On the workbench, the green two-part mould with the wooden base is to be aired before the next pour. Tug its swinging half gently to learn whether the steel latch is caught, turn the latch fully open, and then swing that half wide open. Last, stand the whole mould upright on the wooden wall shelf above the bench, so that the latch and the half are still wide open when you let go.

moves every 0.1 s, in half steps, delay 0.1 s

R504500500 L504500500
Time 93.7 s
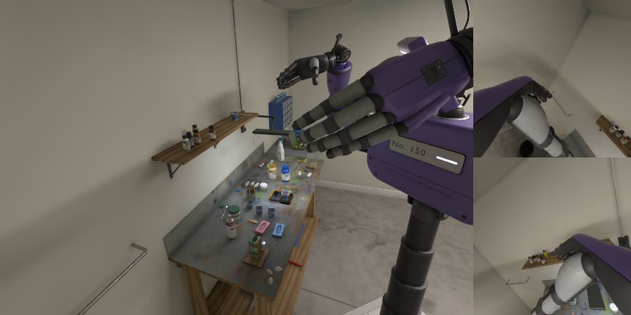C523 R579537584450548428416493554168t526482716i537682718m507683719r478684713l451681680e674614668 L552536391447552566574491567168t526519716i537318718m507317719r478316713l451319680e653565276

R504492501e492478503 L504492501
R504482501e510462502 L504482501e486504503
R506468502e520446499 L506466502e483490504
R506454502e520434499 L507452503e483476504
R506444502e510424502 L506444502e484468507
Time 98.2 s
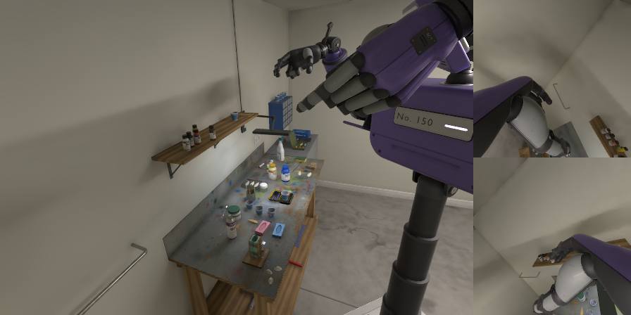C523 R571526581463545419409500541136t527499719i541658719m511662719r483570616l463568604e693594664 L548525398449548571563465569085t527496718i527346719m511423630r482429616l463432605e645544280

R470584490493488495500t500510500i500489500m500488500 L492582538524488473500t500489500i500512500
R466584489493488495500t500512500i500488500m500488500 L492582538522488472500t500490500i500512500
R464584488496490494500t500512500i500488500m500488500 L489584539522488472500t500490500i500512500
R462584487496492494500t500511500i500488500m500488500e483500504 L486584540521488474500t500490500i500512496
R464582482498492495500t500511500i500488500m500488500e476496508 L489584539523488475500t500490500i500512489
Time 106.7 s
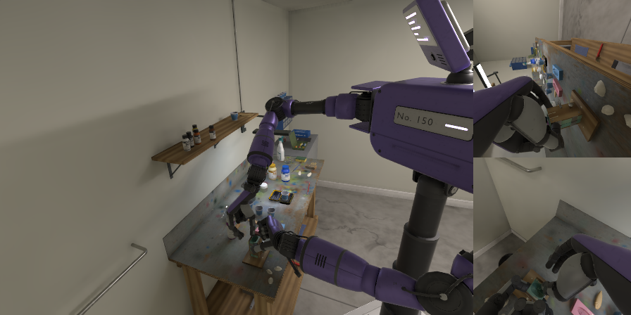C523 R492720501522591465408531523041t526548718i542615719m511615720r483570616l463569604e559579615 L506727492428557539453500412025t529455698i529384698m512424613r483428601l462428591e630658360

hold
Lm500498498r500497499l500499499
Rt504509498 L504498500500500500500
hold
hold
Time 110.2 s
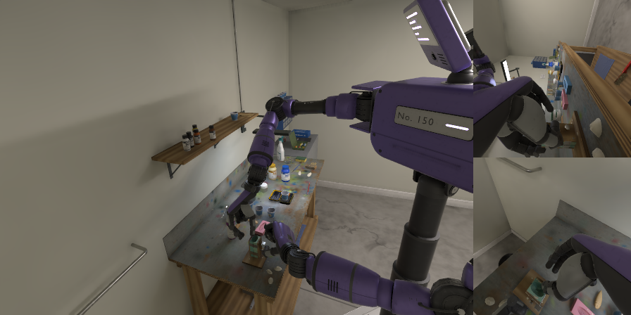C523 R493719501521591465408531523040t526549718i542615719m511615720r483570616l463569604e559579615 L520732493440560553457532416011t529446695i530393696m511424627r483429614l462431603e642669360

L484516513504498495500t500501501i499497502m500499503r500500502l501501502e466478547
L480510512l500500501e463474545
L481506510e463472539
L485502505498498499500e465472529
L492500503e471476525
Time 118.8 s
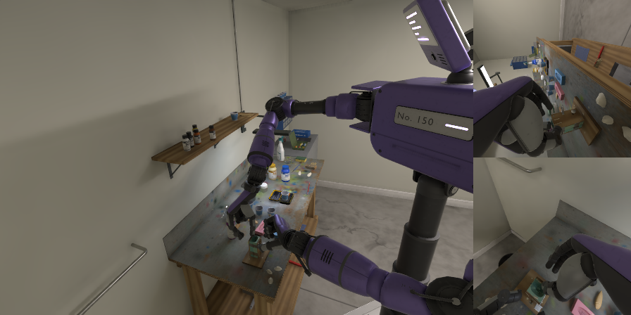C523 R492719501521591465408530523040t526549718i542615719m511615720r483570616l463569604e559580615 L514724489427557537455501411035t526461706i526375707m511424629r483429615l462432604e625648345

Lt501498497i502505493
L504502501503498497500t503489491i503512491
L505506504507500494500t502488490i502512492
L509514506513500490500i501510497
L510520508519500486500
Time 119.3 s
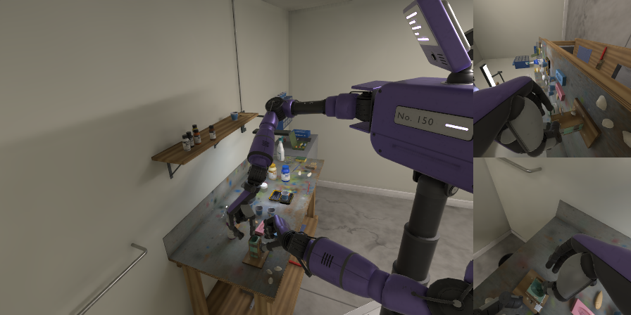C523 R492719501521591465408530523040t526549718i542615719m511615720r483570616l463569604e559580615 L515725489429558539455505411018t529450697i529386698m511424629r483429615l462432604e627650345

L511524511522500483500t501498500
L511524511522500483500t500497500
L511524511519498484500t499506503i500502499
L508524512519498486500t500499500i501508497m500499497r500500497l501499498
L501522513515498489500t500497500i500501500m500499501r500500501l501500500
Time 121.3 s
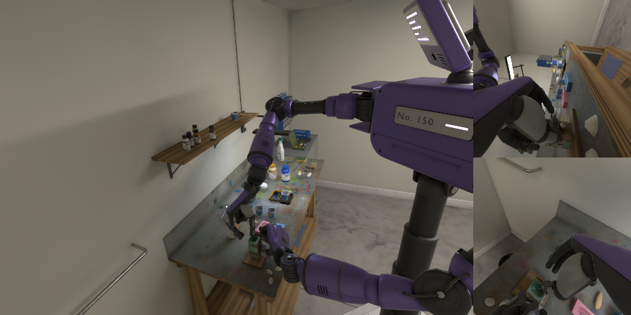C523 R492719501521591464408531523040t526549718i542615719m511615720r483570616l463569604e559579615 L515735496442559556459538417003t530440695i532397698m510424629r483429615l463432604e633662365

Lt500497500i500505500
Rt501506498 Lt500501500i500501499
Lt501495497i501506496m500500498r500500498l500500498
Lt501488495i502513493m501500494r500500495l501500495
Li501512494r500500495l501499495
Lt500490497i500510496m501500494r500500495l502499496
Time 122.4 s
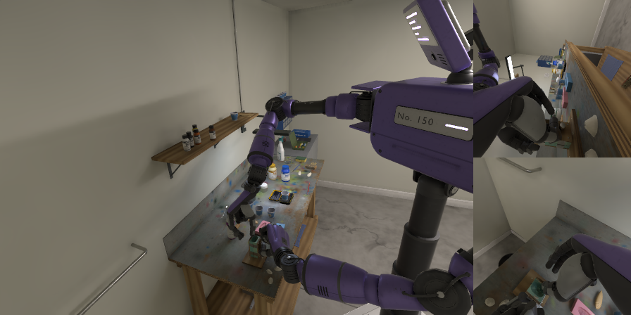C523 R492720501521591465408530523040t526549717i542615719m511615720r483570616l463569604e559580615 L515735496442559556459538417000t530438695i531401697m511424618r483429605l463430595e633662365

L500498500492498503500t501482493i503517492m500499495r499499495l500499496
L500496500487498506500r499498497l500499497e476476501
L501496503481500510500t502484494m500498497r500498498l500498498
L501496503476500512500t503484494i503517492m500498498r500497498
L503498503473500513500
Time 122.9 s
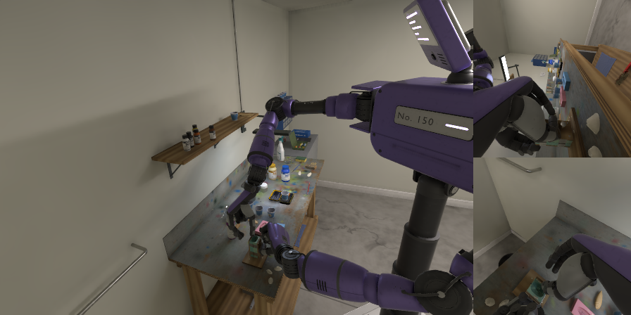C523 R492719501521591465408530523040t526549718i542615719m511615720r483570616l463569604e559579615 L514735496439561551458530414000t529434694i532405697m511423611r483427599l462428589e631659361

L503498503473502513500
Rt501506499 L503498503474504511500t502484493r499499499
L503498503472504511500
L502496505472502511500e445428519
L505496504472502511500e453436527
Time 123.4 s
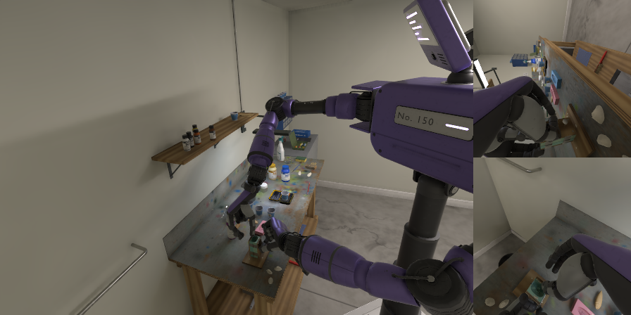C523 R492719501521591465408531523040t526549718i542615719m511615720r483570616l463569604e559579615 L515735496431564535456503410000t529434695i532405697m511421609r482425598l461427589e618642355

L507496505475502509500e468454532
L509498504476502508500e483476532
L511500504478502506500e495498528
L511500504483500504500e499506523
L510500502488498502500e499504519
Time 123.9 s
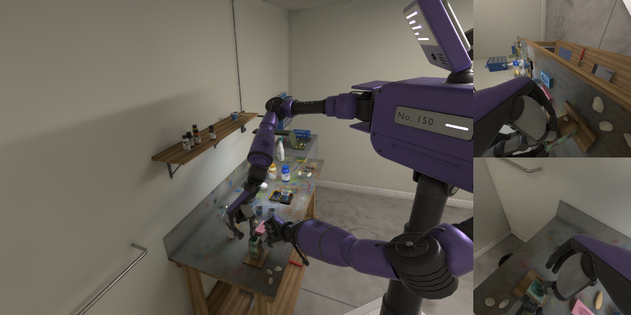C523 R492719501521591464408531523040t526549718i542615719m511615720r483570616l463569604e559579615 L514735496425562523456479413000t530434695i532405697m511421609r482425598l461427589e608626360

Rt501505499
L510500502498500499500
hold
hold
Rt501506499 L510502502495500502500
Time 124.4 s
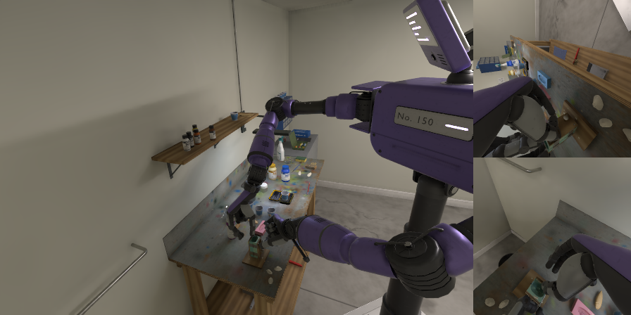C523 R492719501521591464408530523040t526549718i542615719m511615720r483570616l463569604e559580615 L514735496424562520457474414000t530434695i532405697m511421609r482425598l461427589e608627361

L507502503489500506500e501510524
L505502504481498510500e510522530
L505502504477498510500e511528539
L503502503476498512500e514532540
L503502503475498514500e515534543
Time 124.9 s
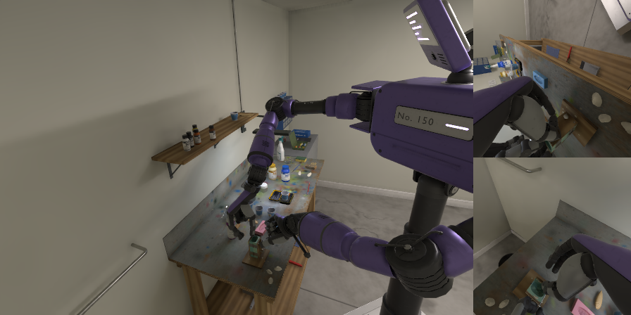C523 R492719501521591465408530523040t526549718i542615719m511615720r483570616l463569604e559580615 L514735496421560512458462417000t530434695i532405697m511421609r482425598l461427589e610632364

L503504503475498514500e517534545
L501504503475500514500e516532547
L502504501479500511500e515524543
L500504500484498509500t499487494i502512494
L501502498491498507500t500495498i501505498l500500501
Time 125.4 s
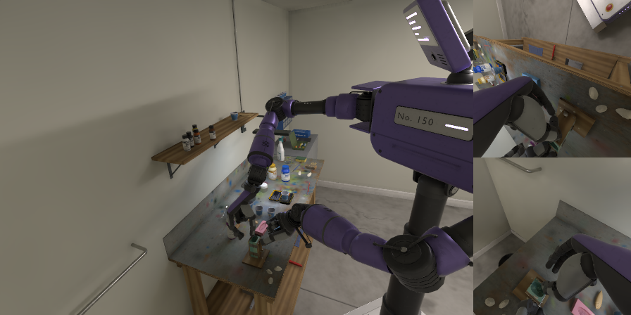C523 R492719501521591464408530523040t527549718i542615719m511615720r483570616l463569604e559580615 L515735496415553502463443427000t531436696i532404697m511421609r482425598l461427589e614640373

L499502497t499500500i500500499l500500501e502506516
Lt500502500i500499500l501500500
Rt500506499 L500502500497498501500t500503500i500498500l501500500
Lt500504500i500497500
Lt500502500
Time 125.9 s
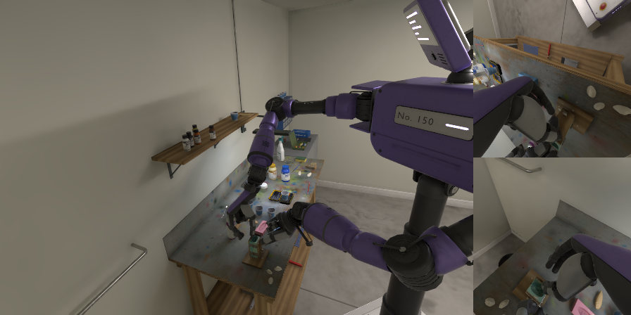C523 R492719501521591464408530523040t526549718i542615719m511615720r483570616l463569604e559579615 L514735496414551499465439429000t531438696i531402698m511421609r482425598l461427589e615642375

hold
Li499498500m500502506r501503504l501502504
Lt499500500i499498500m500503512r501502507l500502505
Lt499502500i499496500m500502515r501505508l501504509
L507498498503500497500t498510500i498488500m500500508r500502510l500501505e504506495
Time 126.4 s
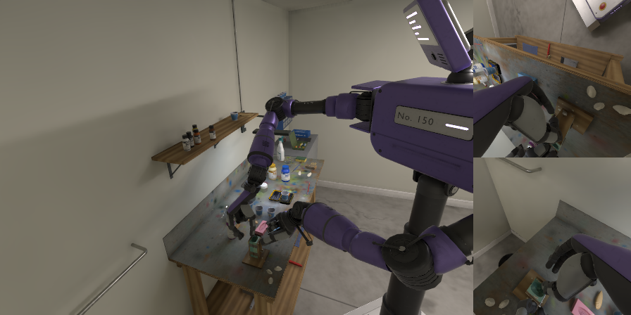C523 R492719501521591464408530523040t526549717i542615719m511615720r483570616l463569604e559579615 L514735496414550498466438429003t531440696i531398698m511424615r483427602l461428592e615642375

L511496494508500497500t498516503i497481505m500500504r500501508e513518484
L518494488516500493500t497516509i497486507m500500504r500499506l501500503e521528468
L519492484521500491500t495513510m499500504r499500504l501500503e520524454
L513488484525502491500t496506506i499496505m499500505r499500503l501500503
L503486482528502489500t498504502l501500503
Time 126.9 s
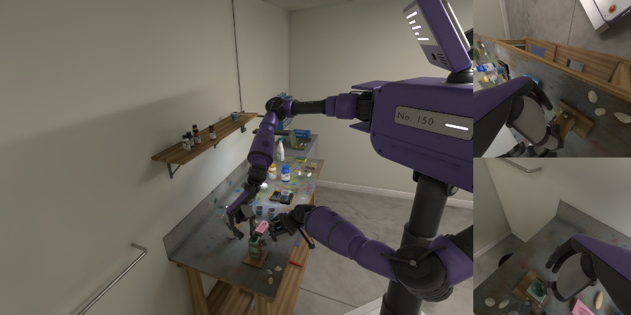C523 R492720501521591464408530523040t526549717i542615719m511615720r483570616l463569604e559580615 L518734494417555504462448423031t526459704i527379705m511424627r483429613l462430600e620647368

L492480482530502490500t498501501r500500501
L486478481532500491500t500501500l501501502
L486478481534500490500t502500499m500499500
L486476481534502490500t503499499l501501501
L484476481532502491500l500501501e507500472
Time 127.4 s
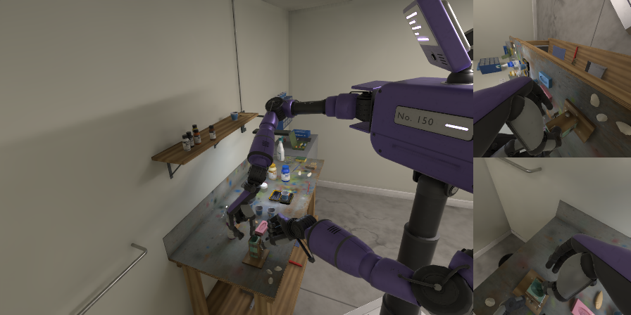C523 R492719501521591464408530523040t526549717i542615719m511615720r483570616l463569604e559580615 L517729491422559521458475413035t525461706i527375708m511424630r483430615l463431603e623649352

L482478480529500492500
Rt500507500 L488484487524500494500
L490488492516500498500
L496494499
hold
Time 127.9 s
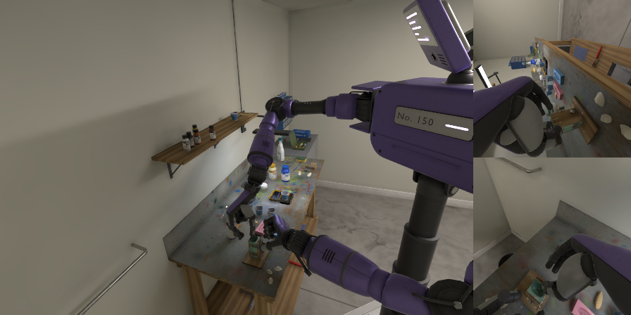C523 R492719501521591464408530523040t526549718i542615719m511615720r483570616l463569604e559580615 L514724488427558537455500411035t527460706i527375708m511424630r483430616l462432604e628652346

hold
Rt501506499
L500500500
L493500502
L484502507
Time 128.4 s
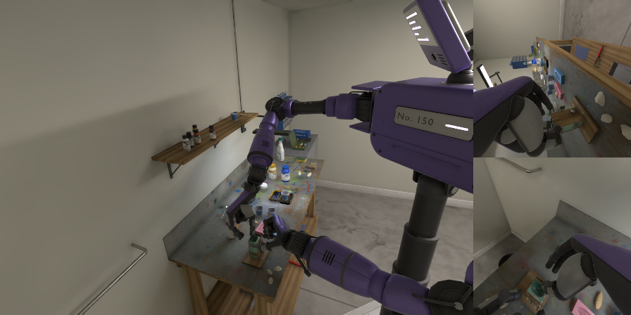C523 R492719501521591464408531523040t526549718i542615719m511615720r483570616l463569604e559580615 L513724488427557537456500410035t527460706i527375708m511424630r483430616l462432604e628652346

Rt500505499 L476506512
L471506512
L476504501
L488500491498498499500
L504498480497498497500
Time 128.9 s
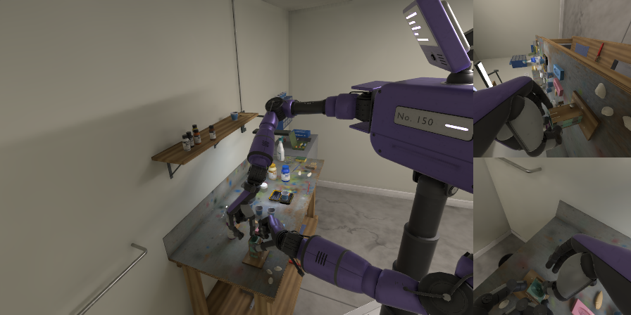C523 R492719501521591464408530523040t526549718i542615719m511615720r483570616l463569604e559580615 L507725490427557537455500411035t527460706i527375708m511424630r483430616l462432604e626652353

L514494475496498494500
Rt500505499 L516496470497500492500i500502499
L513496467495500491500
L508496462495500491500i500503499
Rt500505499 L506496464495500490500
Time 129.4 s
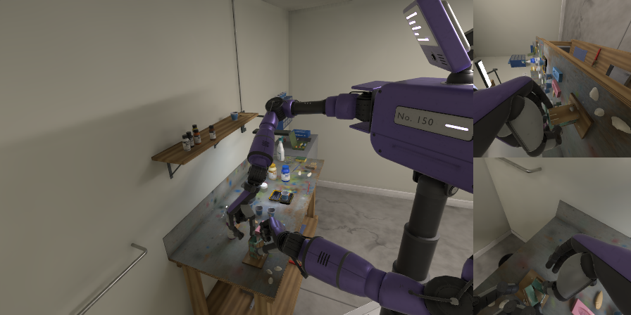C523 R492719501521591464408530523040t526549718i542615719m511615720r483570616l463569604e559580615 L510726483430562535456500410036t527460706i527373708m511424630r483430616l462432604e625649346

L500496461495500490500i500504499
L494496461494500489500
L488496465493498491500
L484496470495498491500i500504500
L480498475495498491500
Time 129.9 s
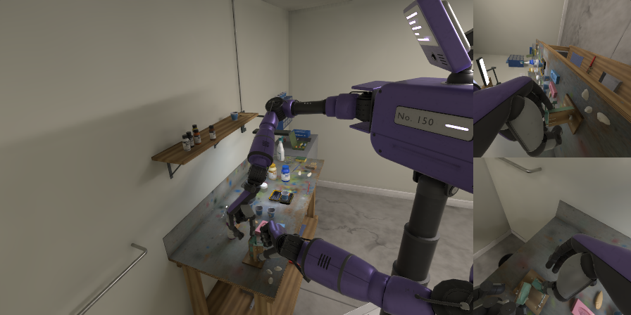C523 R492719501521591464408530523040t526549717i542615719m511615720r483570616l463569604e559580615 L512726474436569532455500411035t527460706i527376707m511424630r483430616l462432604e624645341

L478498479497498492500
L482498486496498494500i499499501
L488496493
L498488499i499499501
L507480503i499499501
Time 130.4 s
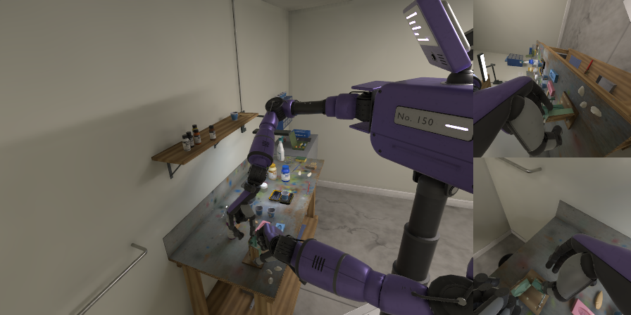C523 R492720501521591464408530523040t526549717i542615719m511615720r483570616l463569604e559580615 L508726469440574531455501411034t527461706i527377707m511424630r483430616l462432604e621642341

L513474505i499499500
L517476507
Rt500506500 L512486503
L504494501
hold
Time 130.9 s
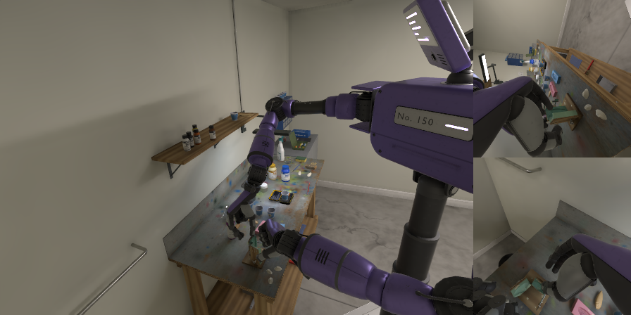C523 R492719501521591464408530523040t526549718i542615719m511615720r483570616l463569604e559580615 L511721469439574530456500410034t527460706i527376708m511424630r483430616l462432604e621639337

hold
Rt500506499
hold
L501496498
R506516502 L503492493500498500500
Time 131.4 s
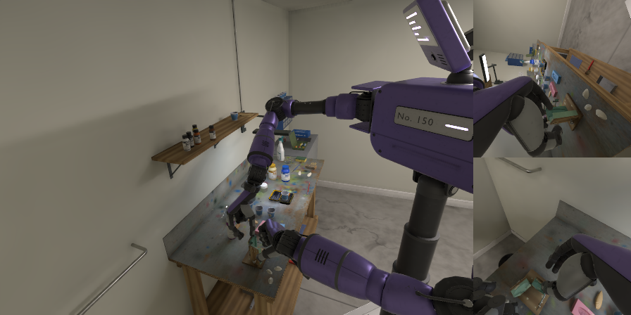C523 R492719501521591464408530523040t526549718i542615719m511615720r483570616l463569604e559580615 L511721469440574530456500410034t527460706i527376708m511424630r483430616l462432604e621639338

R506508502 L504486484499498497500
R504498500503502508500t499505499 L508476473497496497500
R510490497505506509500 L512466459498494495500
R516484498506510511500 L516460444498492493500
R528484494509516514500t500498500 L515458430497490492500
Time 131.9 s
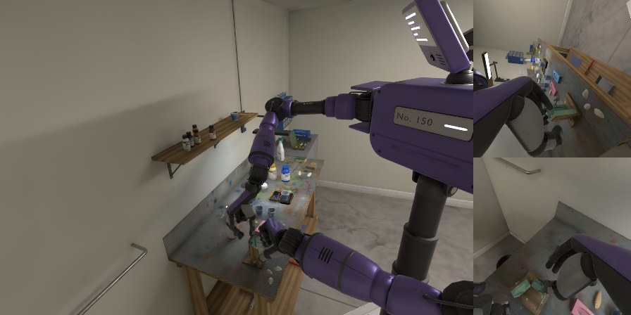C523 R493719501518592466407528525036t526553717i542615719m511615720r483570616l463569604e559580615 L512716464440575527459500409034t527460706i527376708m511424630r483430616l462432604e621635330

R537488493515522517500t500496501 L514458422497486492500
R542494491517524517500 L513460419497484492500
R542498491517524517500t501497500 L512462416497482492500e514466449
R537502489516522515500t501499500 L512464421497484490500e512470458
R530508488513518510500 L510468431497488492500e511478468
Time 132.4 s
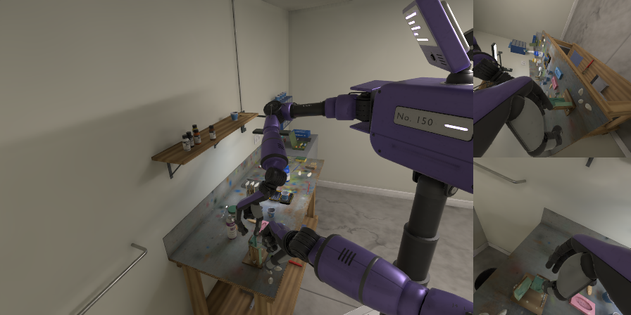C523 R499715500496597475412509546039t526550718i542615719m511615720r483570616l463569604e556584609 L516706442441579517472500404034t527460706i527376708m511424630r483430616l462432604e626625312

R520520488509512506500 L509480450496490494500e505486483
R507532488506506502500 L504488469497492497500e500494496
R498538488 L503494486e495500507
R495536490
R497528490
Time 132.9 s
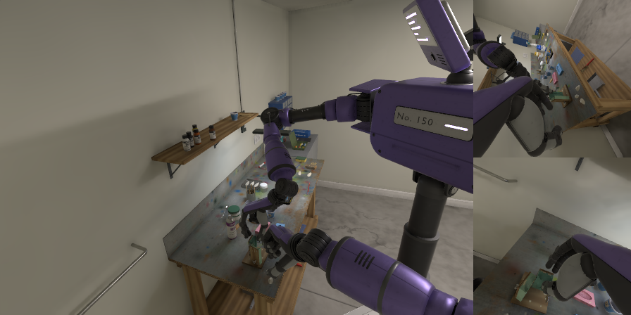C523 R502721497488598483417499556040t526549718i542615719m511615720r483570616l463569604e550591596 L517700430443581512480500402035t527460706i527376708m511424630r483430616l462432604e630620303

R500518494
R503508497 L506498502
hold
hold
hold
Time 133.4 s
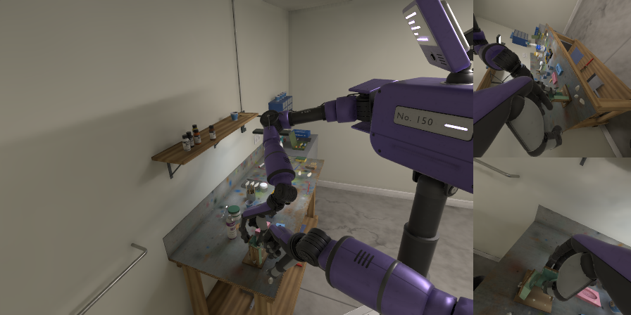C523 R501726495488598483417500555040t526549718i542615719m511615720r483570616l463569604e549593593 L517700430443582511480500402035t527460706i527376708m511424630r483430616l462432604e630620303

Rt500505500i500495500m500494500
hold
Rt500505500i500495500m500494500
Rt500505500i500495500m500494500
Rt500504500i500495500m500499499
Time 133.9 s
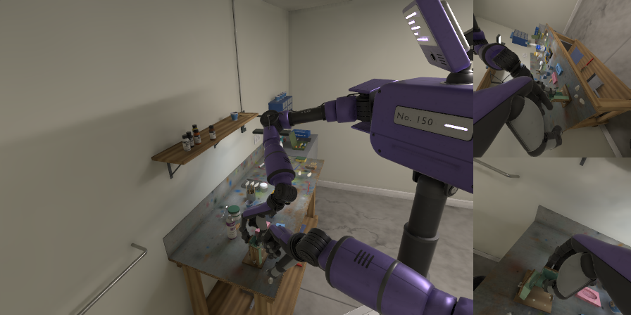C523 R501726495488598483417500555030t526554718i542610719m511610720r483570616l463569604e549593593 L517700430443582511480500402035t527460706i527376708m511424630r483430616l462432604e630620303

Rt500505500i500495500m500500499
Rt500505500i500495500
Rt499500500i500499500m500499500
Rt501509497i499495498m500494498r500500498l501500498
Rt502519493i498490496m500489495r500500495l501501495
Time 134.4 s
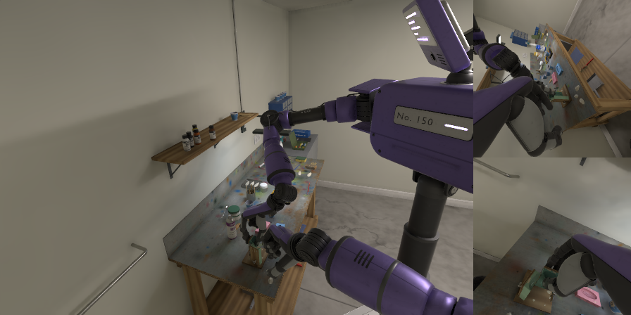C523 R501726495488598483417500555023t526559718i542605720m511610720r483570616l463569604e549593593 L517700430443582511480500402035t527460706i527376708m511424630r483430616l462432604e630620303

Rt503527490i497486495m499486494r500500495
Rt502526491r500500495l501501496
Rr500501495l501501496
Rr500501495l501501496
Rr499501495l500501496
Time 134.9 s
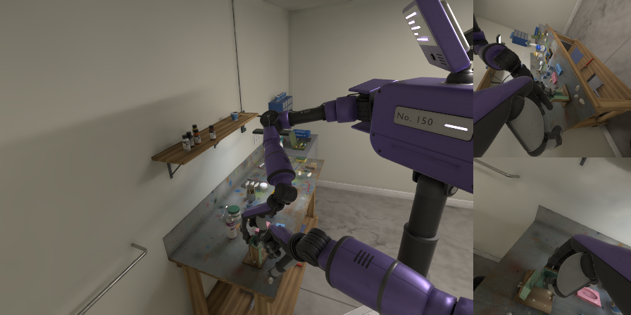C523 R501726495488598483417500555018t526561717i541604719m511607719r483571608l463570598e549593593 L517700430443582511480500402035t527460706i527376708m511424630r483430616l462432604e630620303

Rr499501495l500501496
hold
Rr500501496l500501496
hold
R504496501r500502497l500501497 L506498502
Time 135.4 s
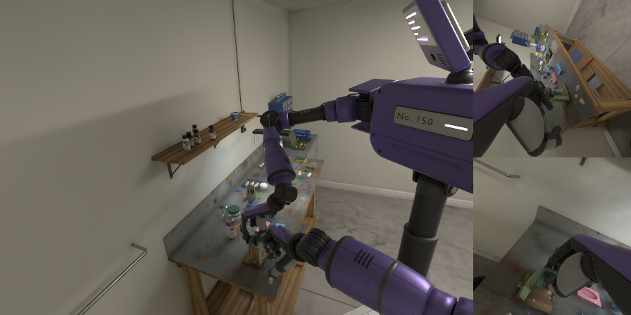C523 R501726495488598483417500555018t526561717i541604719m511607719r483572602l462572592e549593593 L517700430443582511480500402035t527460706i527376708m511424630r483430616l462432604e630620303

R504494500
Rr499503498
hold
hold
R502486501e493492486
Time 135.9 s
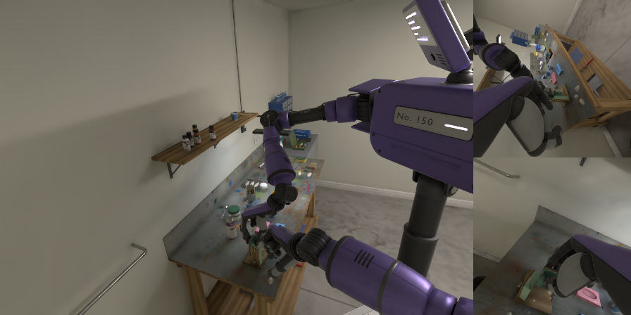C523 R501726495488598483417500555018t526561717i541604719m511607719r482575598l461573589e549593593 L518700430443582511480500402035t527460706i527376708m511424630r483430616l462432604e630620303

R504474501e493488486
R504456501e494480493
R504440501
R498424506501496498500
R493414512501492498500
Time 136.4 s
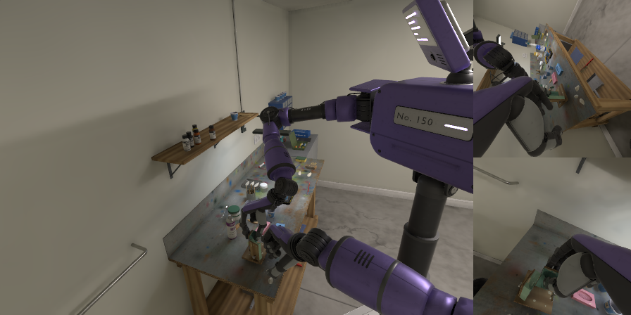C523 R501716495488598483416499555018t526561717i541604719m511607719r482575598l461573589e549588595 L517700430443582511480500402035t527460706i527376708m511424630r483430616l462432604e630620303

R487404521501490498500
R485396526499488497500
R488392532498488499500e525442551
R492392538498488499500e528446550
R495394541500490500500e533450552
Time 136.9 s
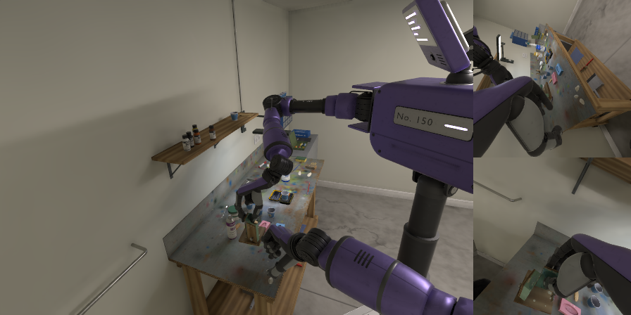C523 R498691501490598482411499546018t526561717i541604719m511607718r482575598l461573589e555574609 L517701430443582511480500402035t527460706i527376708m511424630r483430616l462432604e630620303

R494394543500492500500e535456548 L504496500500500500500
R495396545498492499500e538466545
R494398549498494499500e540468546
R493396551500494500500 L501494503
R497400551
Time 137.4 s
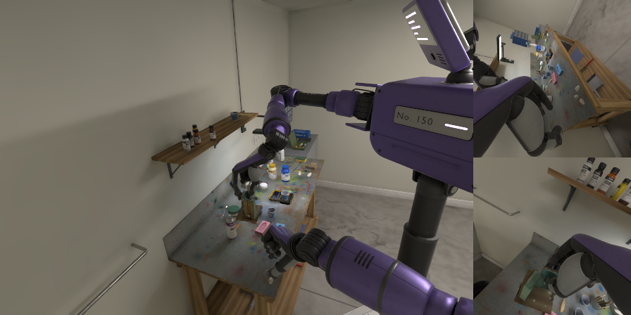C523 R495663513491598481408499539018t526561717i541604719m511607718r482575598l461573589e569563627 L517700430444582512480500402035t527460706i527376708m511424630r483430616l462432604e630619303

R497400551500496500500
R497398551
R498398553
R500400554501498498500
R500400554e521482513
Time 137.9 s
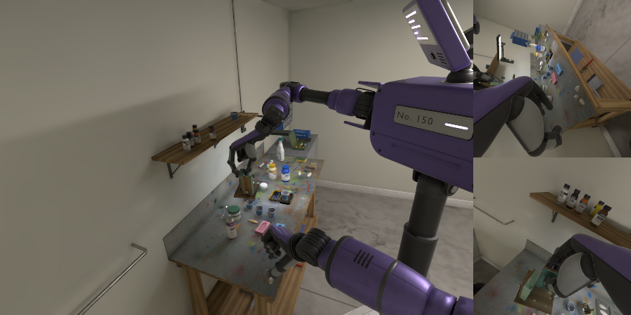C523 R495638527491598481407499537018t526561717i541604719m511607718r482575598l461573589e584559641 L518700430444582511480500402035t527460706i527376708m511424630r483430616l462432604e630619303

R500400554e516484508
R500400554e512486507
R502398555500502500500e509480504
R501398556
R503402557501502498500
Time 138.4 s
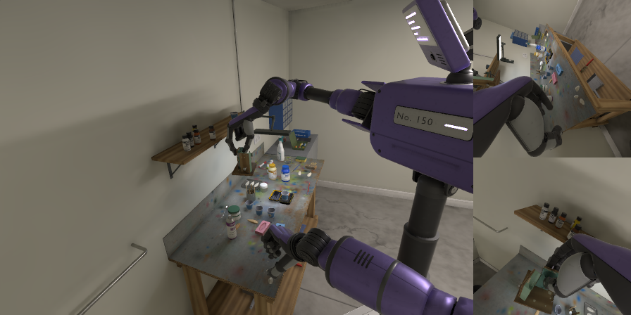C523 R494612541492598480407499536018t526561717i541604719m511607718r482575598l461573589e596558650 L517700430444582511480500402035t527460706i527376708m511424630r483430616l462432604e630619303

R502404559501504498500
R502404561500506500500
R500404565500508500500
R499406568501508498500
R496410569501510498500
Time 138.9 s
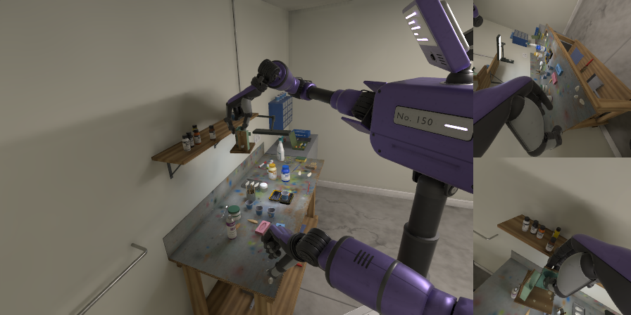C523 R494588557491598480408500540018t526561717i541604719m511607718r482575598l461573589e603558654 L518700430444582511480500402035t527460706i527376708m511424630r483430616l462432604e630620303

R493414572502514501500
R490418575502518501500e477464482
R488422579503522499500
R487432577503524499500
R486446568502526501500
